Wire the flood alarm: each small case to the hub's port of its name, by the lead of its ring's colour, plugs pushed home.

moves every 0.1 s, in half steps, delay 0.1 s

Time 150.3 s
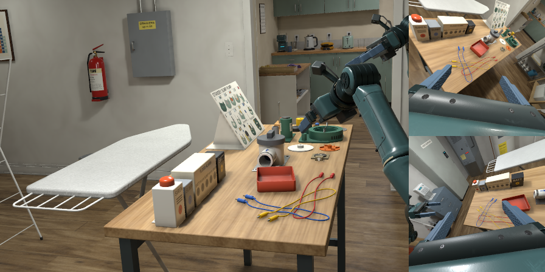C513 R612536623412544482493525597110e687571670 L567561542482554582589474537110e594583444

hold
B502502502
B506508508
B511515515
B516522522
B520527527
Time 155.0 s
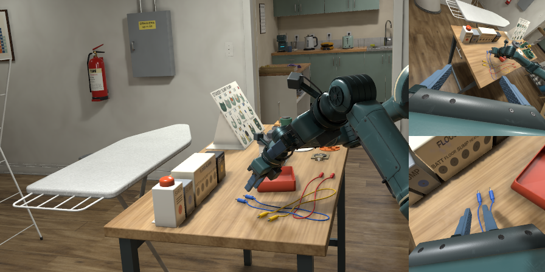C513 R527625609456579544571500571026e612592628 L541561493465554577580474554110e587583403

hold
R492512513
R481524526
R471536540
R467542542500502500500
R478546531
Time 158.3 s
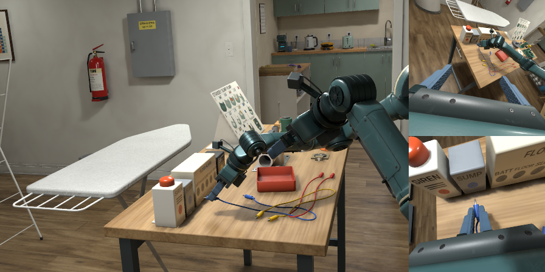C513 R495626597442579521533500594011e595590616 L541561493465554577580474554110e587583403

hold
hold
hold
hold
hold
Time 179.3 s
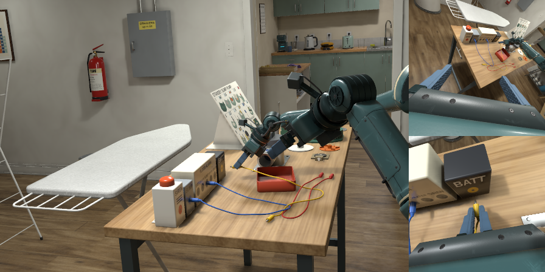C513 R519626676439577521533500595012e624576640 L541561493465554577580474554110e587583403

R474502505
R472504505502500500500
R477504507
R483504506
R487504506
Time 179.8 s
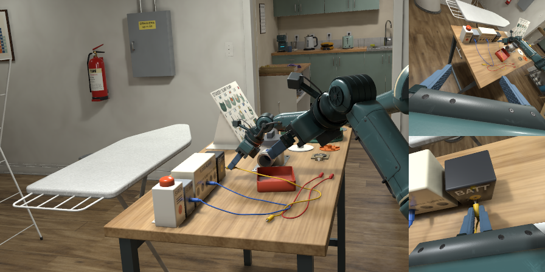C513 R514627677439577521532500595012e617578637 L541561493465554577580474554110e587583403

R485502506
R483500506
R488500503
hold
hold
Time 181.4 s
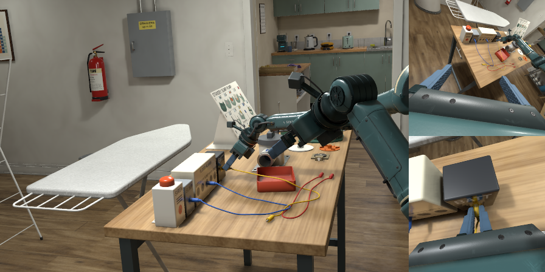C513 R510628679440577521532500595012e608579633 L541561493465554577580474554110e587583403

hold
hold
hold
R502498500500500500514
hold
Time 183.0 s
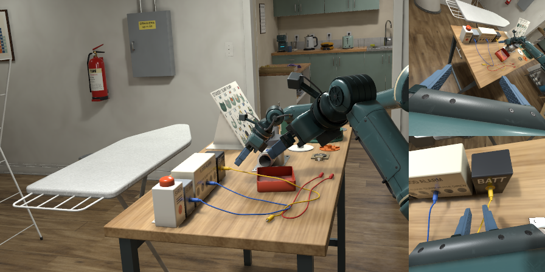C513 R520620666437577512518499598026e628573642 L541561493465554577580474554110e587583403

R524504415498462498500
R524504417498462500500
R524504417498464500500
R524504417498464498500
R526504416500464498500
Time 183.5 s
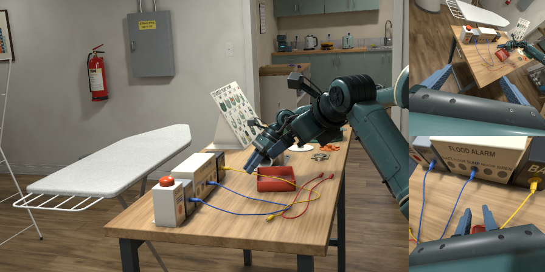C513 R527621640437577487480500598026e635569645 L541561493465554577580474554110e587583403

R526504416500464500500
R526502418500462500500
R526502418500462498500
R526504418498464498500e498498500
R526504418498464500500
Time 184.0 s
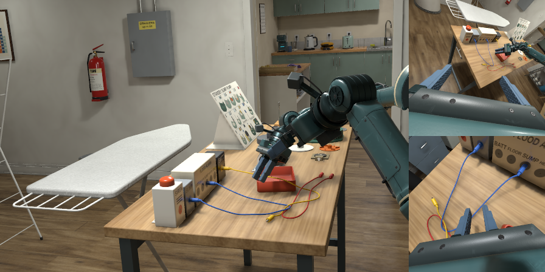C513 R533622620445578469450499587026e637569645 L541561493465554577580474554110e587583403

R527502420500464500500
R528504418500464498500
R527504420500464500500
R524502431500470500500
R520502445500476500500
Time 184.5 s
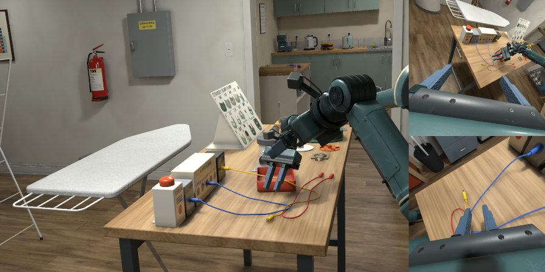C513 R541623595461578451422499562026e634571644 L541561493465554577580474554110e587583403

R514502462498482500500
R508500479498490498500
R503500490500496500500
hold
hold
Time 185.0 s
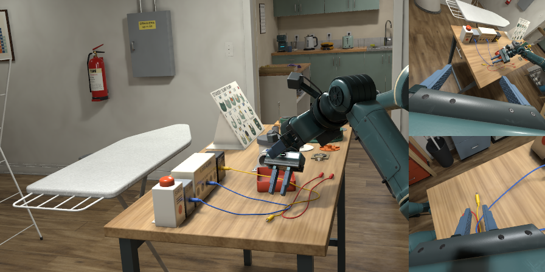C513 R544624588466578447415500553026e632574643 L541561493465554577580474554110e587583403

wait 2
R491510489
R483522474500502498500
R475534461500504498500
R473540459500504500500
R480544468
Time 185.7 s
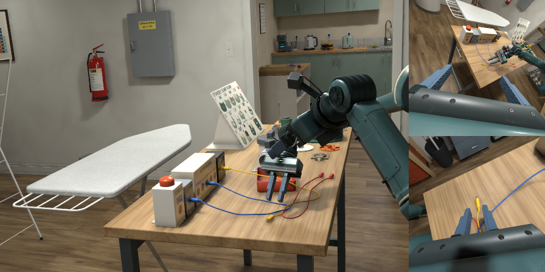C513 R541627584467578447416500554026e628579641 L541561493465554577580474554110e587583403

R488542483500502502492
R497532494
R500520500
R500512500
R500506500
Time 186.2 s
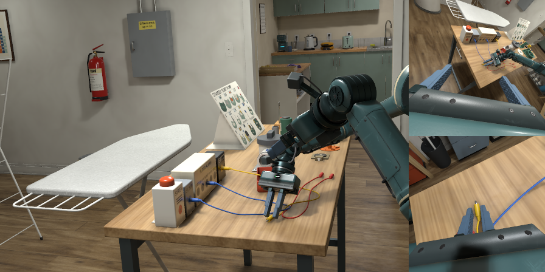C513 R537638579465578448417500555018e625585637 L541561493465554577580474554110e587583403

R500502500
R500502500500500500482
hold
hold
hold
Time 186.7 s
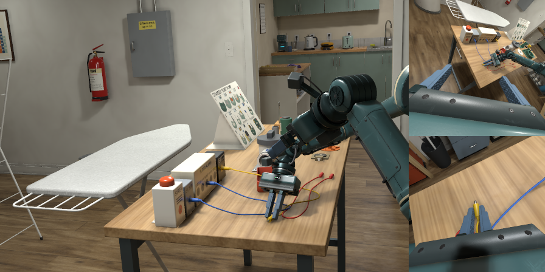C513 R537638578465578447417500555012e625585637 L541561493465554577580474554110e587583403

hold
hold
R491482507500508500500
R482458514500516500500
R472442521500522500500
R469440526500530500500
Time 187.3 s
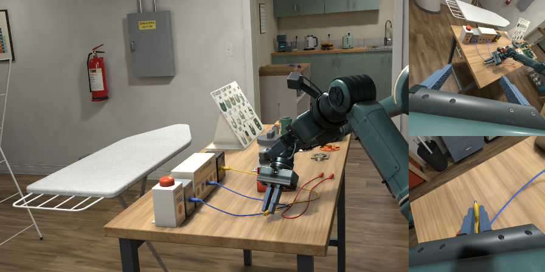C513 R535632580461578450421500562011e625584638 L541561493465554577580474554110e587583403

R465454530500534500500
R465472530500534500500
R465488530500534500500
R467496530500534500500
R469500530500534500500
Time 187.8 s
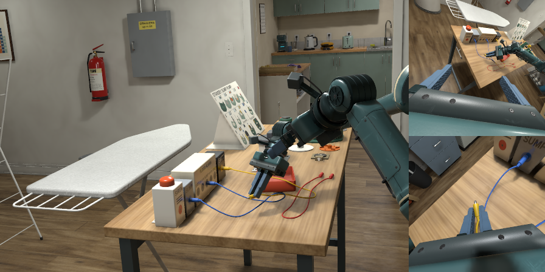C513 R526624589448578465445500583011e623581639 L541561493465554577580474554110e587583403

R470502532500534500500
R470504532500534502500
R469504530500534502500
R470504532502536500500
R470502532500536500500
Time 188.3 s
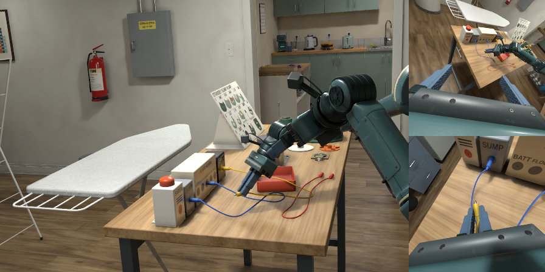C513 R517624598439577484475500597011e620583637 L541561493465554577580474554110e587583403

R472504532500534500500
R472504532500534500500
R470502532500534500500
R472502532502534500500
R472502532502534500500e470504481
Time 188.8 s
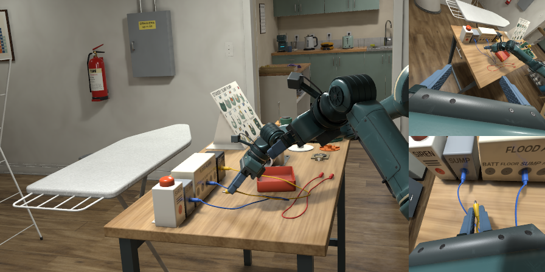C513 R510625606437578502505501600011e614587632 L541561493465554577580474554110e587583403

R470502532500534500500
R465504528500528500500
R463506525500518500500
R470504518502510500500
R479502509
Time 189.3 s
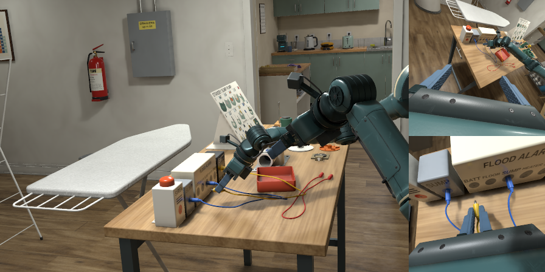C513 R500626615441578520532500595011e606589626 L541561493465554577580474554110e587583403

hold
hold
hold
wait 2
R487502506
R475506511
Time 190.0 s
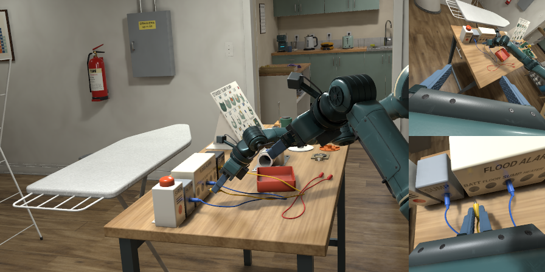C513 R499626615441578521533500594011e603589624 L541561493465554577580474554110e587583403

R473508509
R477506509
R483502506
R486502504
R485502506
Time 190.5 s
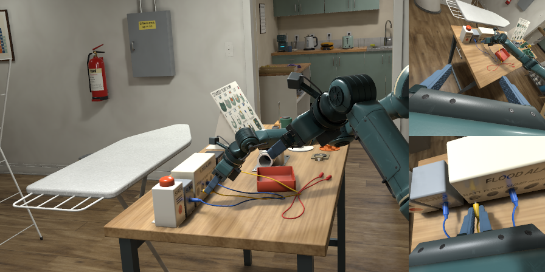C513 R492628618441578521533500594011e599588621 L541561493465554577580474554110e587583403

R483500506
hold
R494498503500500502500
hold
hold
R492500503
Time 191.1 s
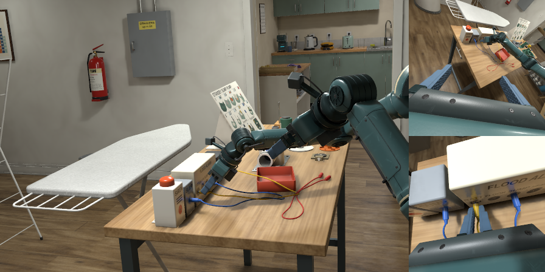C513 R490628618441578520533500594011e597588619 L541561493465554577580474554110e587583403

R489500505
R483502506
R479504509
R485504506
R485504506
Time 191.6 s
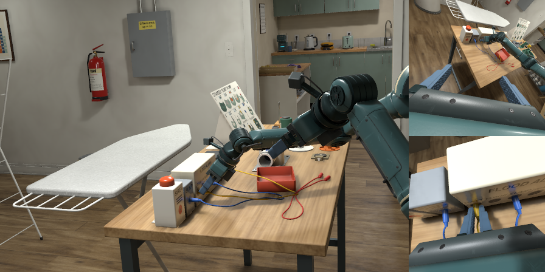C513 R489628619442579520533500594012e595587618 L541561493465554577580474554110e587583403

hold
hold
R494502503
R502500500
R504500500
hold
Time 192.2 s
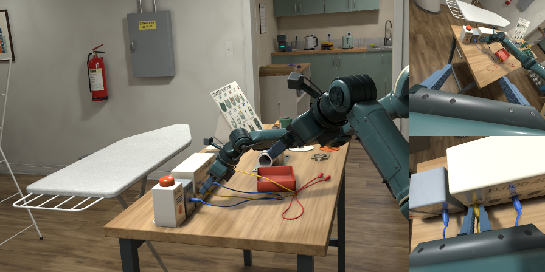C513 R489629619441578521533500594011e596588618 L541562493465554577580474554110e587583403

hold
hold
R504498500500500500515
hold
hold
hold
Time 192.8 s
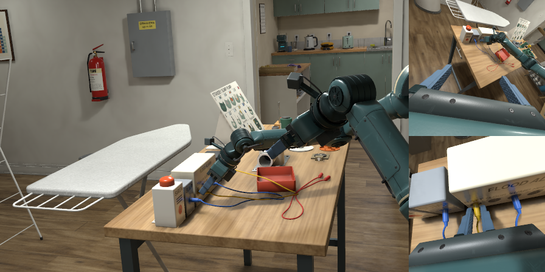C513 R489628619440578521533500594023e596588619 L541561493465554577580474554110e587583403

R500502500
hold
hold
R515482494
R535464492500502500500
R559460505500514500500
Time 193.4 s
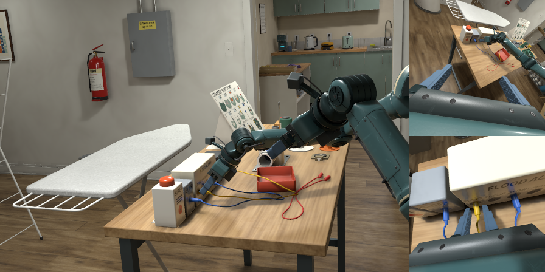C513 R490627618440578521533500595026e597588620 L541561493465554577580474554110e587583403

R575468519500526500500
R578484529498532500500
R575498535498536498500
R571504540500538498500
R571504540500538500500
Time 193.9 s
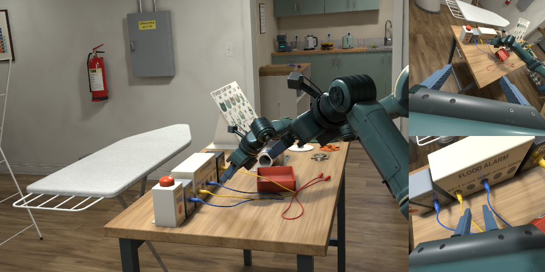C513 R509620623447578534554500584026e609587629 L541561493465554577580474554110e587583403

R573504540500538500500
R573502540500538498500
R573504538500538498500
R573504538500538500500
R573504538500536500500
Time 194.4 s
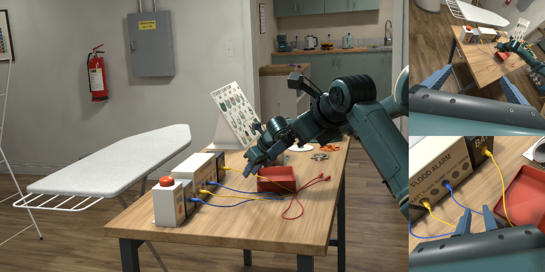C513 R530621634462578550580500560026e619586635 L541561493465554577580474554110e587583403

R573502538500536498500
R575504535500538498500
R575504535500538500500
R575504535500538500500
R573502536500538498500
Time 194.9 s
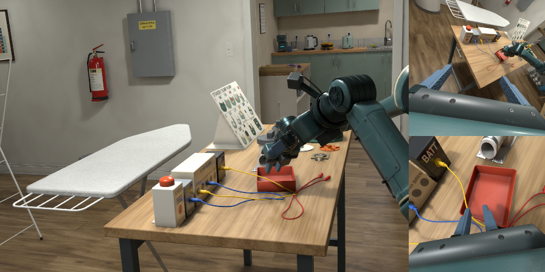C513 R550622643482578560596500529026e629582640 L541561493465554577580474554110e587583403

R573502536500536498500
R575504535500536500500
R576504533500538500500
R576502533500538498500
R575502533500538498500
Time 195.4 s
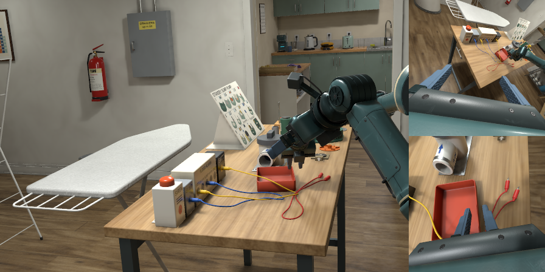C513 R571623653504578563600500493026e639574644 L541561493465554577580474554110e587583403

R572502532500536500500
R564502527500532500500
R551502522500526498500
R534502514500518498500
R521502508500510500500
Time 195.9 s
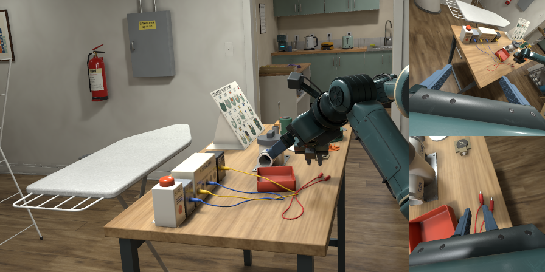C513 R589623660523578559593500463026e646560647 L541561493465554577580474554110e587583403

R511500505
R502500502
hold
hold
hold
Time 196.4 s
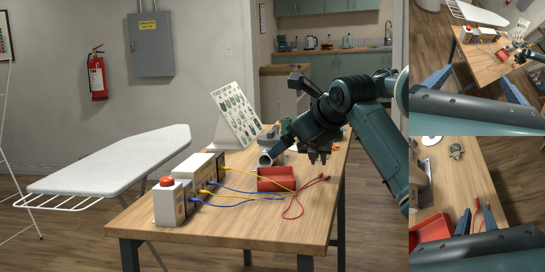C513 R592624661526578558591500459026e646557647 L541561493465554577580474554110e587583403

R505512511496500500500
R511526523490502503500
R514536531489502505500
R514542533489500505500
R511544525490500503500
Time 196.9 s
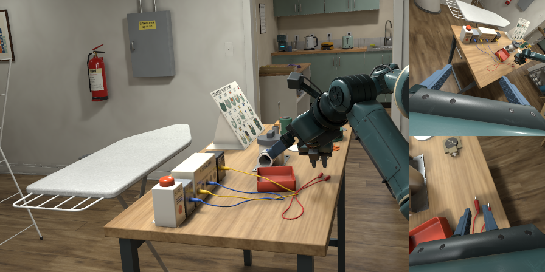C513 R593629665524581553591500458026e647552647 L541561493465554577580474554110e587583403

R506540513494500503492
R502532504
R500520500
R500512498
R500506500
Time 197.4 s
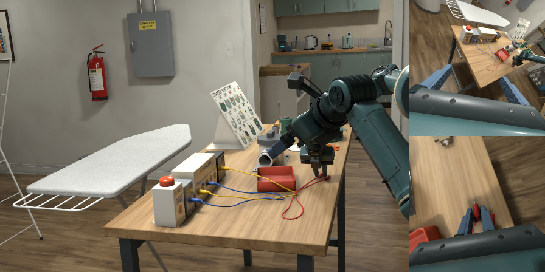C513 R595638669523584549591500458018e647554647 L541561493465554577580474554110e587583403

hold
R500506500
hold
hold
R500504500
R500502500500500500482
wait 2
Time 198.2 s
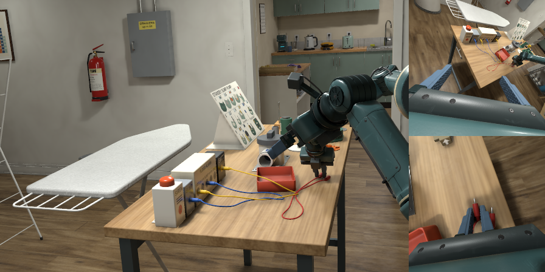C513 R595638669522584550591501458013e647555647 L541561493465554577580474554110e587583403

hold
hold
hold
R492480497498494498500
R479454496498486498500
R461434497500478500500
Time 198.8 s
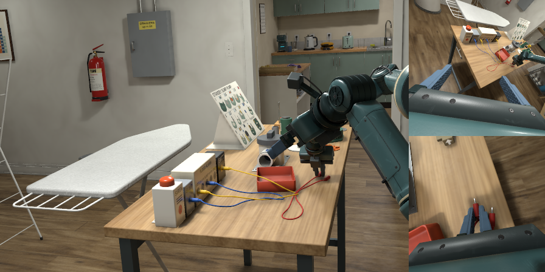C513 R593635669521584550592500461011e647554647 L541561493465554577580474554110e587583403

R449430494500470500500
R443442493500466500500
R442458491500464500500
R442472489500464502500
R442478489500464502500
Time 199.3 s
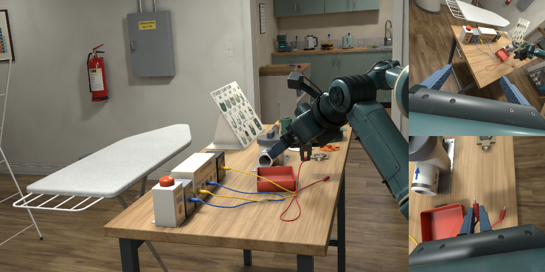C513 R579620667506584554600499490011e647550647 L541561493465554577580474554110e587583403

R440480489502462500500
R440482489502462500500
R442484489500464502500
R444484489500464500500
R442488487500462500500
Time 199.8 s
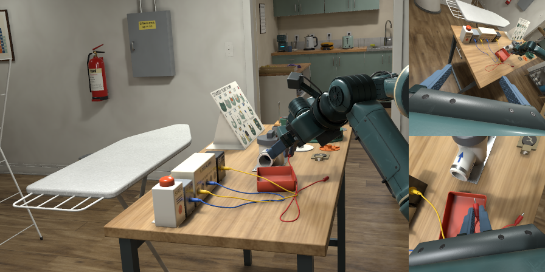C513 R564615664487584553597500525011e645560647 L541561493465554577580474554110e587583403

R442494487500462502500
R442498487500462502500
R442502485500464500500
R444508485500464500500
R444512485500462500500
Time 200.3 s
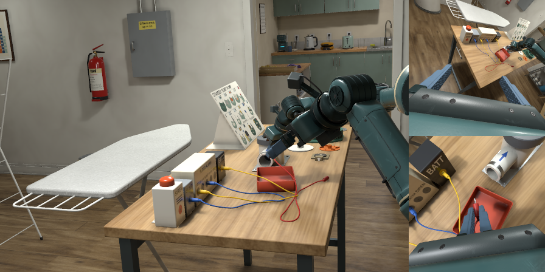C513 R548614660469584544582500557011e640570645 L541561493465554577580474554110e587583403

R444518487500462500500
R444522485500464502500
R446526484500464502500
R446528484500462500500
R446528484500462500500
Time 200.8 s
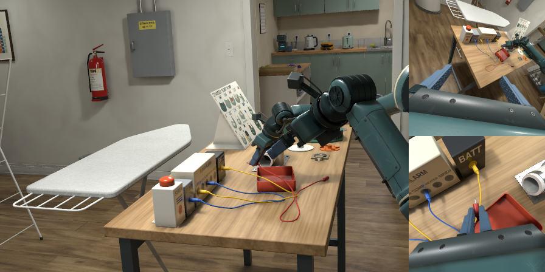C513 R532620656455584531557500582011e633578642 L541561493465554577580474554110e587583403

R446528486500464500500
R445524493500472500500
R447518498500480500500
R462510503
R478504505
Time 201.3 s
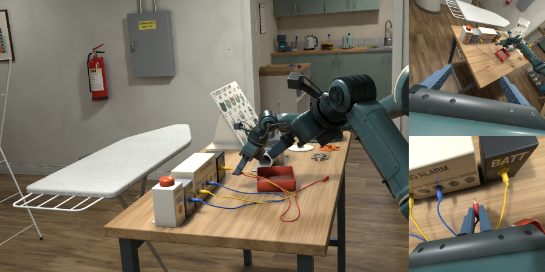C513 R518626654449584517533501594011e621584636 L541561493465554577580474555110e587583403

R490500503502500502500
hold
hold
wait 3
R500500502
hold
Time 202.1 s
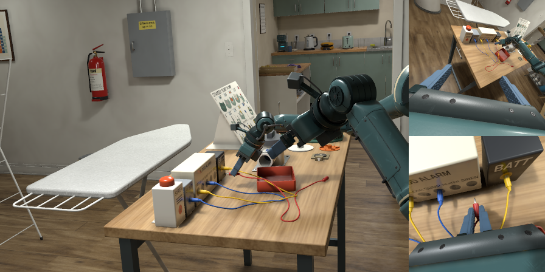C513 R516627655448584518533500594011e619585635 L541561493465554577580474554110e587583403

R500500502
hold
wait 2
R482502504
R467504508
R463508509
